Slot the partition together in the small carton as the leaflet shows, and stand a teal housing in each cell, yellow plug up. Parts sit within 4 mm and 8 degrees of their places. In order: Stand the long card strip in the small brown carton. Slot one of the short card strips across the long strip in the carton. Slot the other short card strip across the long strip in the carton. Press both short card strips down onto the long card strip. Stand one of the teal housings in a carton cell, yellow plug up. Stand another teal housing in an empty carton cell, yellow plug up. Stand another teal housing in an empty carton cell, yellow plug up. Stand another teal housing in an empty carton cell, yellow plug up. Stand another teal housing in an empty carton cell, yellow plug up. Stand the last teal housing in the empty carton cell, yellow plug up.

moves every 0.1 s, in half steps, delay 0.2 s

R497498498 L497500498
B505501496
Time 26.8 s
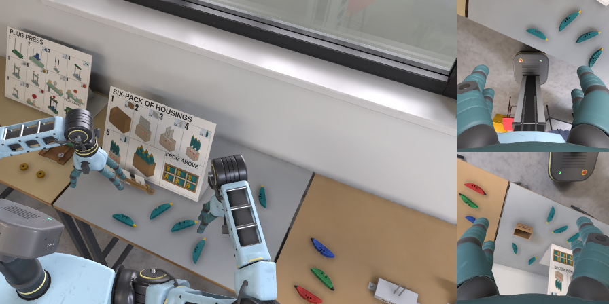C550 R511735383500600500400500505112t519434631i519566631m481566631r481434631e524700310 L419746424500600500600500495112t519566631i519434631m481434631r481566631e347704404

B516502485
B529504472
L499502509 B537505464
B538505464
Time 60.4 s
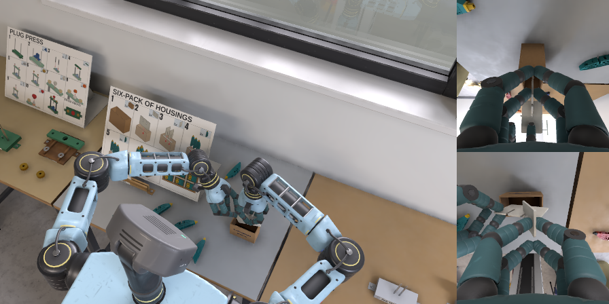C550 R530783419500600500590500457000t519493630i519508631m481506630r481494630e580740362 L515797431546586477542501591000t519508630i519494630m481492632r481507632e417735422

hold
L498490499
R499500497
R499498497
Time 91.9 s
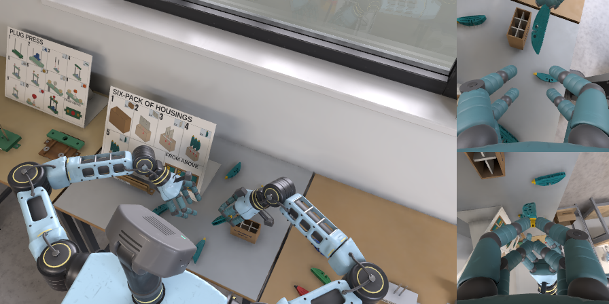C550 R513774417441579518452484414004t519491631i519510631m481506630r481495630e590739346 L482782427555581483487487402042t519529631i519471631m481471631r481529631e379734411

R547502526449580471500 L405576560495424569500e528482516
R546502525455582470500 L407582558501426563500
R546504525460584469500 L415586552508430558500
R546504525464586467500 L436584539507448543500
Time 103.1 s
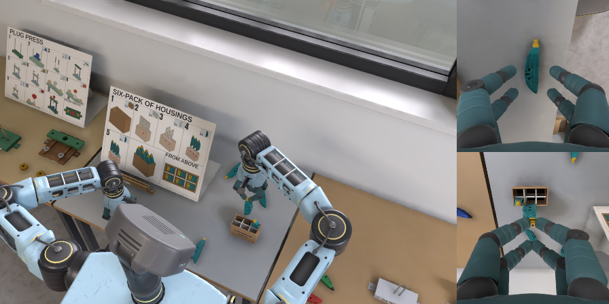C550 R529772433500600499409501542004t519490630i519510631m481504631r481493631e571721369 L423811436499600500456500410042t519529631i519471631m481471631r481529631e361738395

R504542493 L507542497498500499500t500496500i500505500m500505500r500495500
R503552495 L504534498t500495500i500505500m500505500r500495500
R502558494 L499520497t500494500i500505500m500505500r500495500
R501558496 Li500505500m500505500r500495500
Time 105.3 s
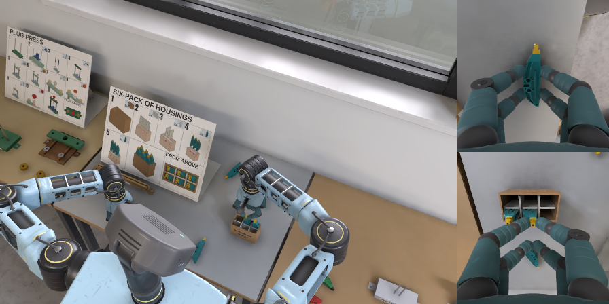C550 R529796432500600500409500541006t519489631i519511631m481506631r481492631e573732369 L424815436500600499456500410015t519515631i519483631m481484631r481516631e362739396

R468426479518460517500t500495500i500505500r500492500 L628420477473514461500
R452432468527440525500 L645426473469514456500e551496553
R440440460535426528500m500502500 L653430471470514451500e556498554
R433446456542420528500 L654434470469514449500
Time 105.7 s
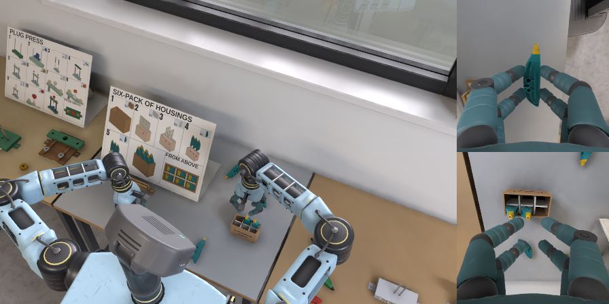C550 R527786431496600503406495532023t519480631i519519631m481517631r481483631e575727367 L438802433514598489452497412015t519515631i519483631m481484631r481516631e365737400

R432450455548420525500 L654438470469514449500
R429452455552420522500 L650442472470512447500
R429456455554422519500 L635450474474510452500
R428458457559424515500 L610460479480506461500
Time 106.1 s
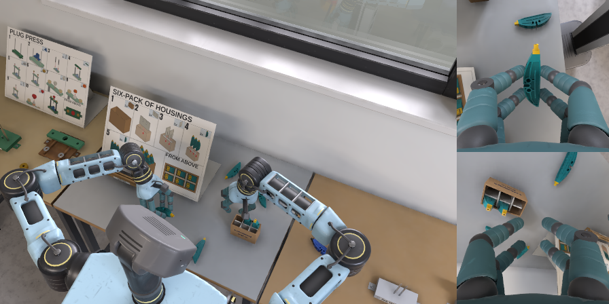C550 R516777425477595519403479488023t519481631i519519631m481518631r481481631e582728359 L463791428537588471444497417015t519515631i519483631m481484631r481516631e375738408

R425464460563428513500e524516463 L575472485487504472500
R422470465566434510500 L543484490
R426484475558446507500 L516494494
R434504490540462505500
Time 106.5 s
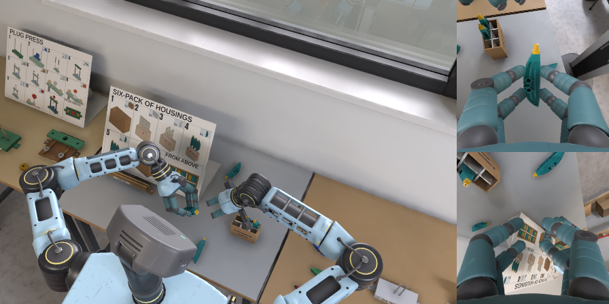C550 R504770419457583534420483442023t519481631i519519631m481519631r481481631e587730352 L483784425554573458439499420015t519515631i519483631m481484631r481516631e384741414

R454514501524478504500
R473514504
hold
hold
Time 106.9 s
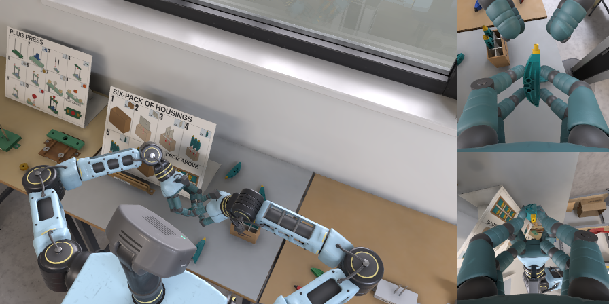C550 R493769417445572543438499421023t519481631i519519631m481519631r481481631e587733352 L485783424556571457439500421015t519515631i519483631m481484631r481516631e385742414

hold
hold
hold
hold
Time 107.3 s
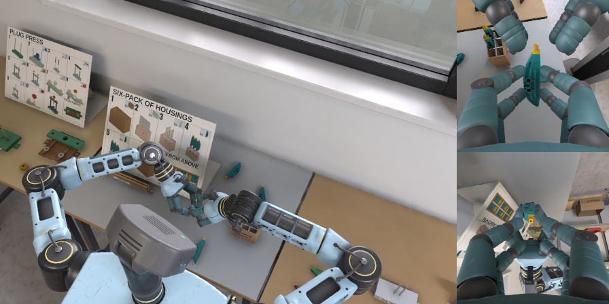C550 R492770417444571543439500420023t519481631i519519631m481519631r481481631e587734352 L485783424556571458439500421015t519515631i519483631m481484631r481516631e385742414

hold
L498500499
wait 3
R491508506t500504500i500495500m500495500r500504500
R486516514499498502500
R486516514m500495500r500504500
Rt500504500i500495500m500495500r500504500
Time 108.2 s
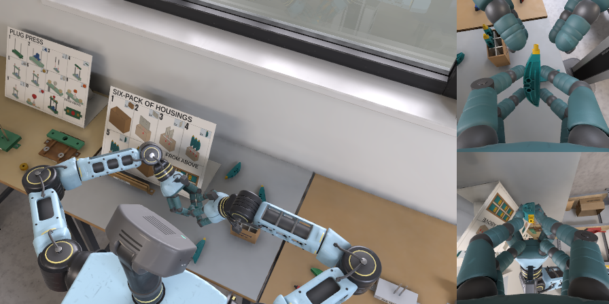C550 R491770417444571543439500421021t519481631i519519631m481518631r481482631e587734353 L485783424556571457439500421015t519515631i519483631m481484631r481516631e385742414

Rt500504500i500495500m500495500r500504500
Rt500504500i500495500m500495500r500504500
Rt500504500i500495500m500495500r500504500
R499500497t500504500i500499500m500495500r500504500
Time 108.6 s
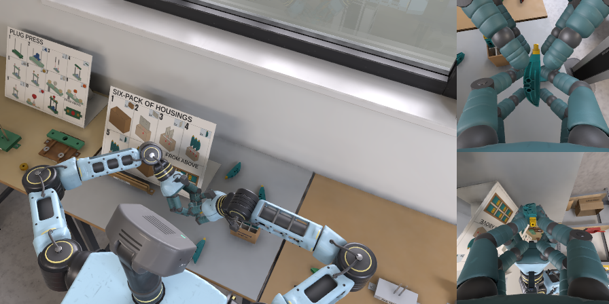C550 R490772420443571542440499420010t519487631i519513631m481512631r481487631e585735355 L484783425556571457439500421015t519515631i519483631m481484631r481516631e385742414

Rt500499500m500495500r500504500
Ri500501500r500504500
Rr500504500
Rt500501500i500497499m500498499r500501500
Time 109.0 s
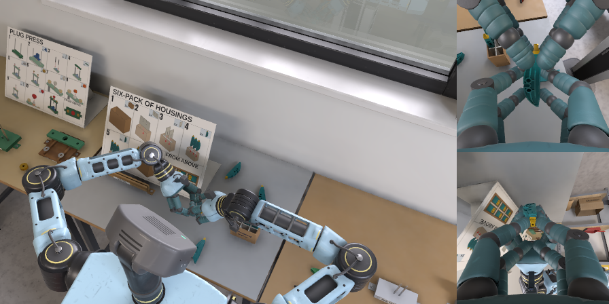C550 R490772419443571542440499420006t519489631i519511632m481506631r481491631e585735355 L484783424556571457439500421015t519515631i519483631m481484631r481516631e385742414

Rt500505498i500492497m500493496r500506497
Rt500508497i500488495m500488494r500510495
Rt500508497i500486494m500486493r500512494
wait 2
Rm500488494 L497496498t500495499i500508498m500507498r500493498
R502500497 L492492502t500499500i500501500m500501500r500499500
R504506493 L486482507t500502500i500498500m500498500r500502500
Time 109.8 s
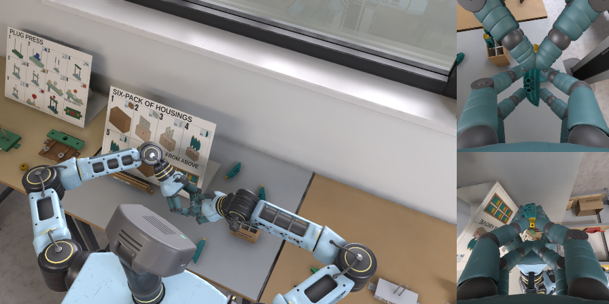C550 R490772419443570542440499420004t519490630i519509631m481504631r481493631e585735355 L485783424556571457439500421015t519515631i519483631m481484631r481516631e385742414

R514510490498502499500 L480472513499498502500t500504500i500496500m500496500r500504500
R533502486488510500500 L476472511494488513500t500510499i500492499m500491499r500509499
R553488489475522498500 L478480505488472528500t500513500i500488500m500488500r500513500
R564472504457538496500 L489500488483452544500i500491500r500510500
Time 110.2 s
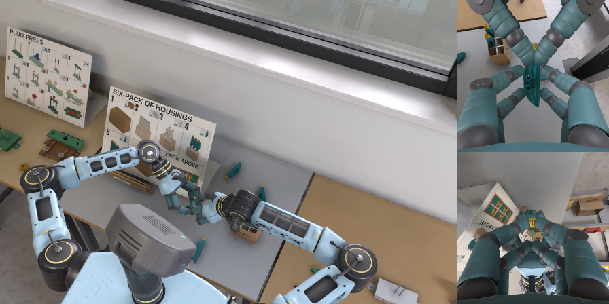C550 R490773419443571542440499420004t518490630i519509631m481504631r481493631e586736354 L483781426556571458439500420020t519517631i519481632m481482631r481518631e384741414

R565464521442554493500 L502520475480436556500i500495500
R561460535436564489500e469444544 L511534464480426563500r500502500
R556462542435572486500 L515542462481420564500m500499500
R555470544439576484500e469458540 L518544459485414562500e544462520
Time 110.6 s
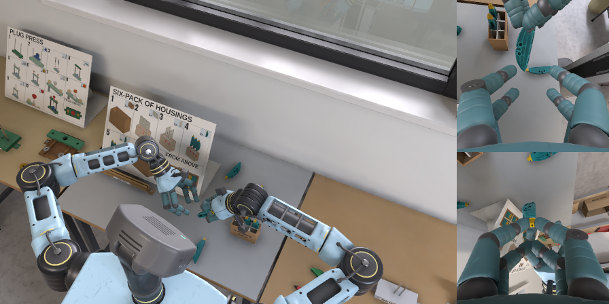C550 R500770419451579537427486433004t518490630i519509631m481504631r481493631e587732352 L480780425550579463460483410042t519529631i519471632m481471631r481529631e383737414

R555478544444578480500e446452556 L519546457490410558500e551464521
R555490544449580476500 L520548456494408556500e562462522
R555500544452582471500 L519548457497406551500
R553512542458582470500 L519552457502404547500
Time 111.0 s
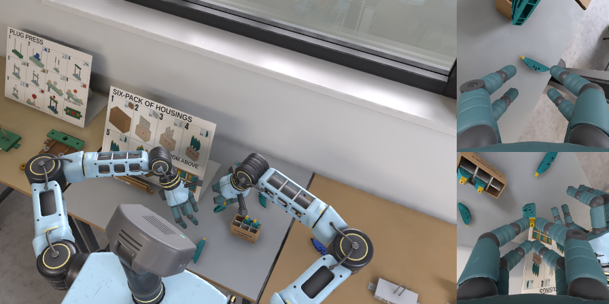C550 R510766426470593522406475476004t518490630i519509631m481504631r481493631e580724360 L483788419533591475513469406043t519530631i519471631m481471631r481529631e390732417

R550518540465578470500 L519554457506402545500
R538528530476560475500 L519558457511404541500
R526532519486540481500 L518564459515408536500
R513526509493520488500 L515566467514428526500
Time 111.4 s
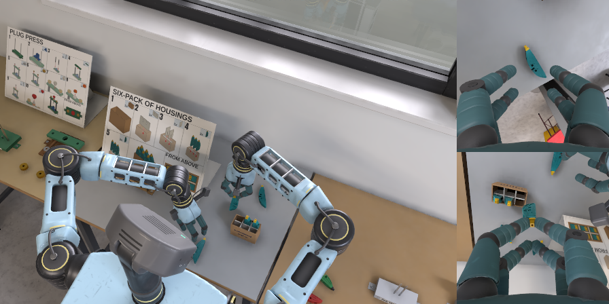C550 R519767433491599505404490524004t518490630i519509631m481504631r481493631e570719369 L486797413516598488567480428043t519530631i519470631m481471631r481529631e402727420

L510562478511452517500
L503544488
L500524493502490504500
hold
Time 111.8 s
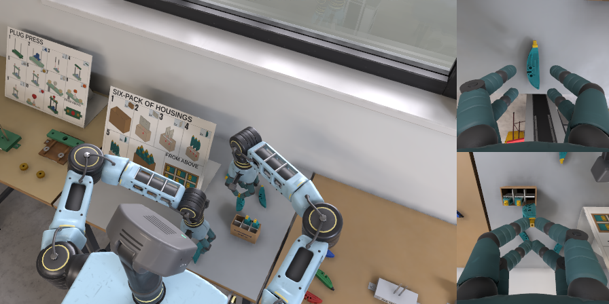C550 R523771436500600499409500541004t518490630i519509631m481504631r481493631e566719373 L488807408501600499593498463043t519530631i519470631m481471631r481529631e416727422

hold
R499500497
hold
R499506497 L498508499t500495500i500506500m500505500r500495500
R499518494 L500528500
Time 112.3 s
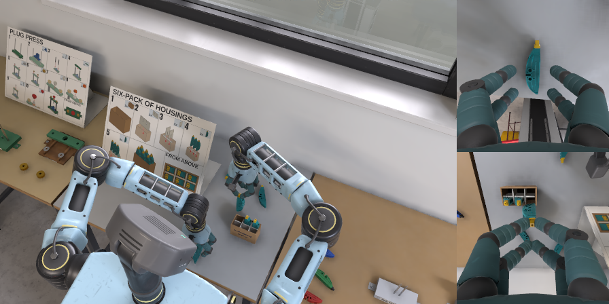C550 R523772436500600499409501541004t518490630i519509631m481504631r481493631e566719373 L488811407500600500594500467043t519530631i519470631m481471631r481529631e418729422

R499534494 L500540500499500497500t500495500m500505500
R499548494 L501540498t500494500i500506500m500505500r500495500
R499556497 L501526498t500494500i500506500m500505500r500495500
R499558497 L499514497500500500500t500494500i500506500m500505500r500495500
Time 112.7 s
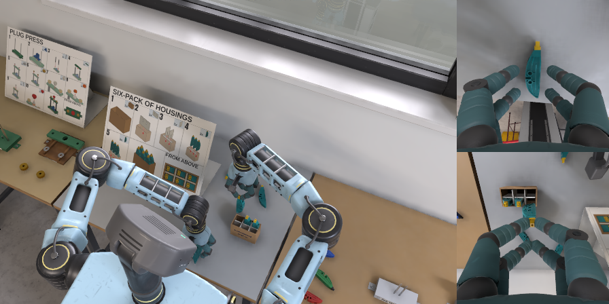C550 R523774435500600499409501541004t518490630i519509631m481504631r481493631e566720373 L488814407500600500594500467034t519525631i519475631m481475631r481525631e419731422

R499560497500502500500 Lt500494500i500506500m500505500r500495500
R499560497 Lt500494500i500506500m500505500r500495500
R498560496 Lt500494500i500506500m500505500r500495500
R499560497500500500500 Lt500499499i500501499m500505500r500495500
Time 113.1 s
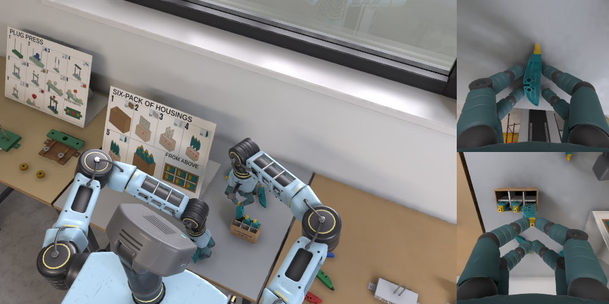C550 R523784435500600499409501542004t518490630i519509631m481504631r481493631e567724373 L488817407500600500594499467021t519518631i519481631m481480631r481520631e419733422

R499554497 Lt500498499i500503499m500501500r500499500
R499542497 Lt500495498i500508497m500505498r500495498
R499528497 Lt500491497i500514495m500510496r500490496
R499514497 Lt500489496i500517494m500514494r500487495
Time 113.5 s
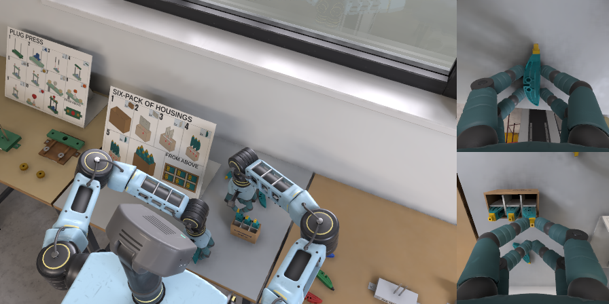C550 R523794435500600499409501542004t518490630i519509631m481504631r481493631e566729374 L488817407500600500594500467018t519516631i519482632m481483632r481517631e419733422

Li500516494m500513495
hold
hold
R499494497t500504498i500494497m500494497r500506497 L498488499
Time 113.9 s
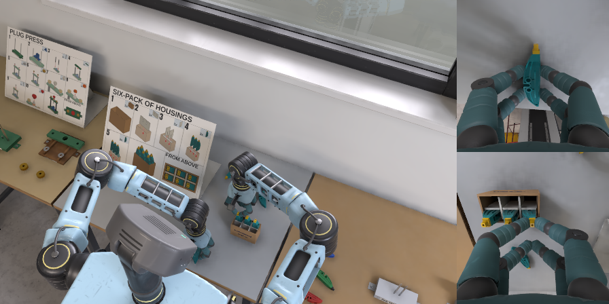C550 R523797435500600499409501542004t518490630i519509631m481504631r481493631e566730374 L488817407500600500594500467015t519515631i519483631m481484631r481516631e419733422

R498486499t501500500i500499500m500501500r500501500 L498472499501498498500
R498470499t500498500i500502500m500502500r500498500 L500446500497484493500e474472500
R498452496502498501500t500496500i500504500m500504500r500496500e501478498 L501426498493466486500e458466499
R494438487503484507500t500491500i500508500m500512500r500490500 L501418498486442474500
R489428476506468513500t500491500i500508500m500512500 L502422497480424468500
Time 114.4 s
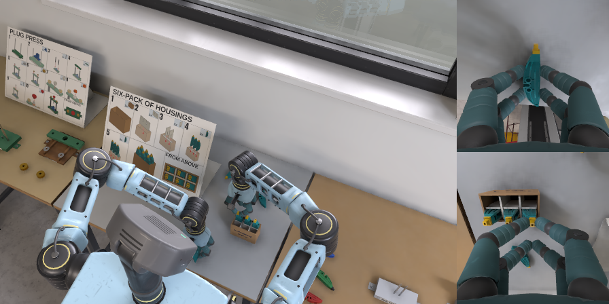C550 R523796435500600499409501542006t519488631i519511631m481506631r481492631e566730374 L488814407501600500595498469015t519515631i519483631m481484631r481516631e418731422

R483434460511446524500t500496500i500506500r500493500 L502434497473412465500
R479440448516428530500r500496500 L504440498465408465500
R476450441524418533500i500501500 L504446498458410465500
R476454439530414534500t500501501 L505450496453412466500
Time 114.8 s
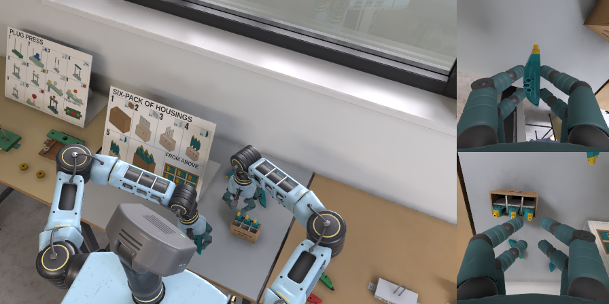C550 R521785432494600502404494528022t519480631i519518631m481517631r481483631e571726370 L489801407519598494598482507015t519515631i519483631m481484631r481516631e406727421

R474458437534414532500 L504452498449414469500
R472460436538414533500 L502454497442416471500e429514473
R472462436542416530500 L502456497438420474500
R472464436548418529500e543524430 L504458498437428475500
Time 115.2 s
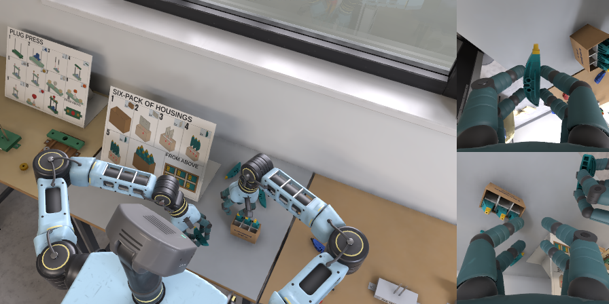C550 R517777423473596509405476480022t519481631i519519631m481518631r481481631e581728360 L490792407543589486576473559015t519515631i519483631m481484631r481516631e392730418

R471466438553420528500 L504466498447442479500
R469470439557424526500 L504474498458456484500
R465476441559428522500 L502486497473474490500
R463482447559436520500 L499492497
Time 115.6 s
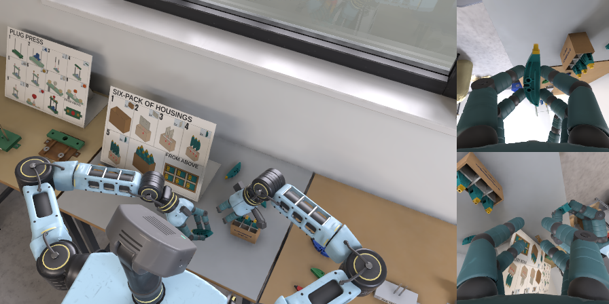C550 R512771413452587516430474433022t519481631i519519631m481519631r481481631e589732348 L492785406562576480541491591015t519515631i519483631m481484631r481516631e382732413

R459498464547452516500
R460512481531468511500
R469516492
hold
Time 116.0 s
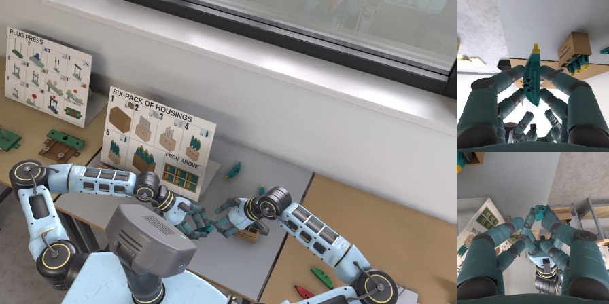C550 R505768405436574521462494408022t519481631i519519631m481519631r481481631e593736339 L492783406568571479530500595015t519515631i519483631m481484631r481516631e379733412

hold
hold
hold
hold
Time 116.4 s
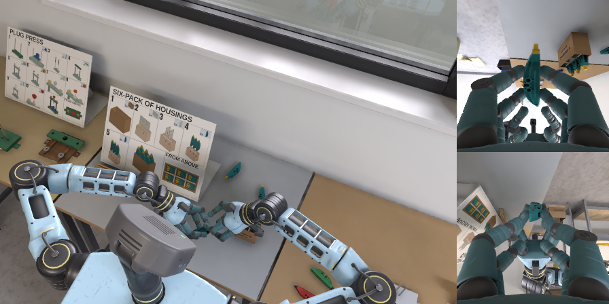C550 R502770404433571521469499405022t519481631i519519631m481519631r481481631e593738339 L492783406568571479530500595015t519515631i519483631m481484631r481516631e379733412

R488510504500498500500t500506500i500495500m500495500r500505500
R478518507499496502500
R478518507t500506500i500495500m500495500r500505500
Rt500506500i500495500m500495500r500505500
Rt500506500i500495500m500495500r500505500
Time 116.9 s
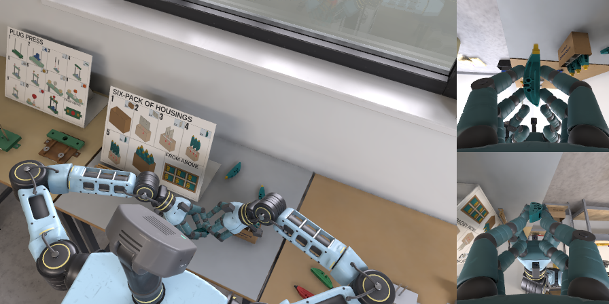C550 R500771405432571521470499405015t519485632i519516631m481516631r481484631e592739341 L492783406567571479530500595015t519515631i519483631m481484631r481516631e379733412

Rt500506500i500495500m500495500r500505500
Rt500500499i500495500m500495500r500505500
Ri500495500m500495500r500505500
Rt500499499i500495500m500495500r500505500
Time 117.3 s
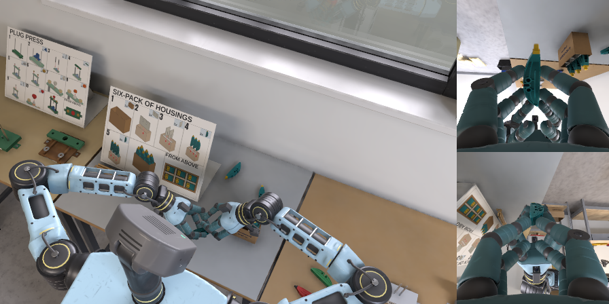C550 R499772405432571520471499404004t519491632i519511631m481510631r481489631e592739342 L492783406567571479530500595015t519515631i519483631m481484631r481516631e379733412

Rt500505499i500497499m500497499r500502499
Rt500509497i500494496m500493496r500507496
Ri500494496 Lt500491497
Ri500493496 B502499495
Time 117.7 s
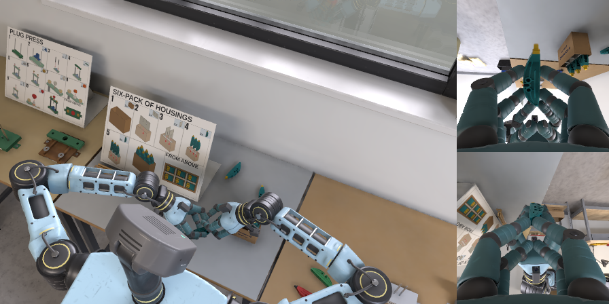C550 R499772405432571520471499404000t519491631i519507631m481507631r481493631e592739342 L492783406567571479530500595015t519515631i519483631m481484631r481516631e379733412

Ri500494498 B506496482
Rt500504499 B512491464
B517487448
L510500499499500502500 B520484438
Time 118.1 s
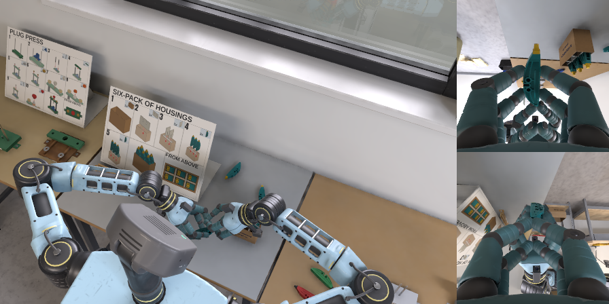C550 R502772405433571522468499405000t519494630i519505629m481506630r481494630e593739340 L495783406567570476534500594015t519515631i519483631m481484631r481515631e382733414

B520484436
B518485443
B514489456
B508493473
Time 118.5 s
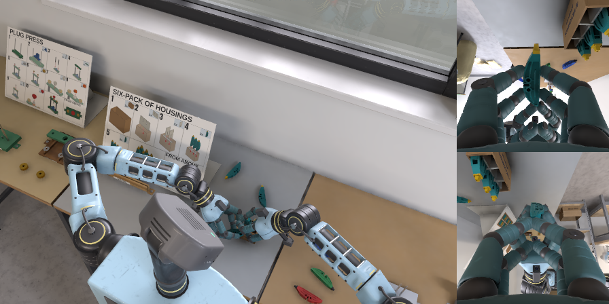C550 R527773404437571533452498412000t519494630i519504630m481506630r481494630e603739324 L520784406561571465550501587015t519515631i519483631m481484631r481515631e407733432

L494496498
hold
hold
hold
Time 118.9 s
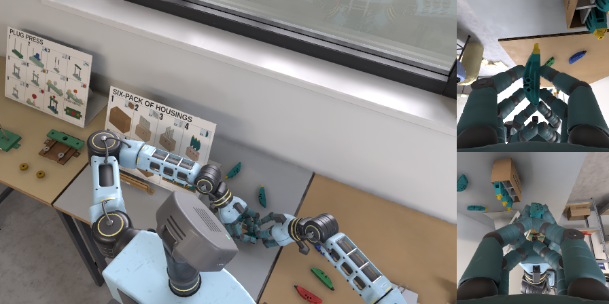C550 R536772401440570538446499416000t519494630i519504630m481506630r481494630e607739314 L529784403558571461555500583015t519515631i519483631m481484631r481516631e422733439

hold
hold
hold
hold
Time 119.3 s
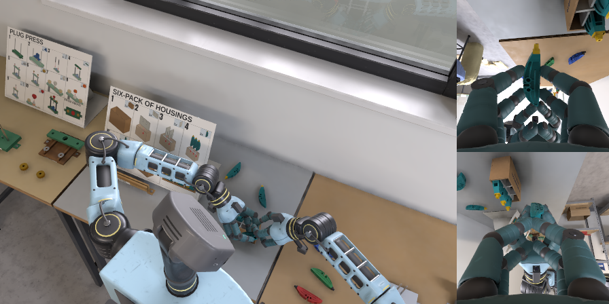C550 R535772401440571537446499416000t519494630i519504630m481506630r481494630e607739315 L528784404559571461555501583015t519515631i519483631m481484631r481515631e422733439

L496494499t500493498i500512496m500511496r500490496
R497502498 L493490503t500497499i500505499m500504499r500496499
R503508495 L486480510t500501500i500499500m500499500r500501500
R508514491501498498500 L475470517502500501500t500503500i500497500m500497500r500503500
